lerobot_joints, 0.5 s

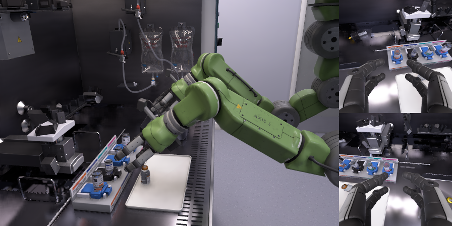R joints 2 -13 56 89 39 -99 113, 625 -185 1071, 76 11 -65, 14 -99 0, 30, tips 18 -23 147, 18 23 147, -18 25 146, -18 -25 146. L joints -2 -32 89 63 30 -83 106, 625 154 1070, 75 -13 -65, -17 -98 -1, 47, tips 18 31 146, 18 -32 147, -18 -31 147, -18 31 147. Torso joints 733. Base. Camera 421 731 1401, 16 -93 -34, -99 -16 -3
{"right_j1.pos": 2.3, "right_j2.pos": -13.0, "right_j3.pos": 55.6, "right_j4.pos": 89.4, "right_j5.pos": 38.7, "right_j6.pos": -99.5, "right_j7.pos": 112.9, "right_grip.pos": 24, "right_thumb_x.pos": 18.4, "right_thumb_y.pos": -22.8, "right_thumb_z.pos": 146.7, "right_index_x.pos": 18.4, "right_index_y.pos": 23.1, "right_index_z.pos": 146.8, "right_middle_x.pos": -18.4, "right_middle_y.pos": 24.7, "right_middle_z.pos": 146.2, "right_ring_x.pos": -18.4, "right_ring_y.pos": -25.0, "right_ring_z.pos": 146.4, "left_j1.pos": -1.8, "left_j2.pos": -32.0, "left_j3.pos": 88.6, "left_j4.pos": 62.9, "left_j5.pos": 30.2, "left_j6.pos": -83.2, "left_j7.pos": 106.2, "left_grip.pos": 37, "left_thumb_x.pos": 18.4, "left_thumb_y.pos": 31.3, "left_thumb_z.pos": 146.4, "left_index_x.pos": 18.4, "left_index_y.pos": -31.9, "left_index_z.pos": 146.8, "left_middle_x.pos": -18.4, "left_middle_y.pos": -31.1, "left_middle_z.pos": 146.6, "left_ring_x.pos": -18.4, "left_ring_y.pos": 31.2, "left_ring_z.pos": 146.6, "t1.pos": 733.2, "forward.pos": 0.0, "left.pos": 0.0, "turn_left.pos": 0.0}

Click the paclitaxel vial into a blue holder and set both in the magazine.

{"done": true}
